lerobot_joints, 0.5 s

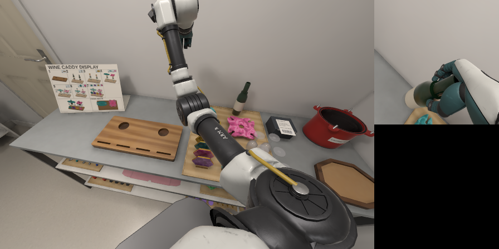R joints 74 13 73 -9 -104 13, 631 -396 390, 7 -5 -100, 86 -50 9, 39, tips 15 20 124, 24 73 125, 6 74 125, -10 42 56, -22 42 51. Torso joints 323. Base. Head -35 45. Camera 86 -51 622, 54 -40 -74, -57 -82 3
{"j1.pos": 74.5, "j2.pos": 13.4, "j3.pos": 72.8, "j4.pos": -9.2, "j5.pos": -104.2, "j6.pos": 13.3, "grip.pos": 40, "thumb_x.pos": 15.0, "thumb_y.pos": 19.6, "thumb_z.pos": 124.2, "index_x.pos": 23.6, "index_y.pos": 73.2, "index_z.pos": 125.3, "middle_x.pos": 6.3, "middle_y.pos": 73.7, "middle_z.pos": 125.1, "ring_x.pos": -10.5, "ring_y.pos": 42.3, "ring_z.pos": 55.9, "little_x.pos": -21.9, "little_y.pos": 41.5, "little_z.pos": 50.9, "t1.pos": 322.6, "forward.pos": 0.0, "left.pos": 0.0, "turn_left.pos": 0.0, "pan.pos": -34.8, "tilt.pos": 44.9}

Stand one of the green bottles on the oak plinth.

{"j1.pos": 72.2, "j2.pos": 2.7, "j3.pos": 74.7, "j4.pos": -4.6, "j5.pos": -101.4, "j6.pos": 4.7, "grip.pos": 25, "thumb_x.pos": 17.1, "thumb_y.pos": 43.3, "thumb_z.pos": 118.0, "index_x.pos": 22.0, "index_y.pos": 59.9, "index_z.pos": 122.2, "middle_x.pos": 6.1, "middle_y.pos": 61.0, "middle_z.pos": 121.0, "ring_x.pos": -10.7, "ring_y.pos": 42.6, "ring_z.pos": 55.6, "little_x.pos": -21.5, "little_y.pos": 41.5, "little_z.pos": 50.9, "t1.pos": 322.7, "forward.pos": -0.1, "left.pos": 0.0, "turn_left.pos": 0.0, "pan.pos": -34.8, "tilt.pos": 44.9}
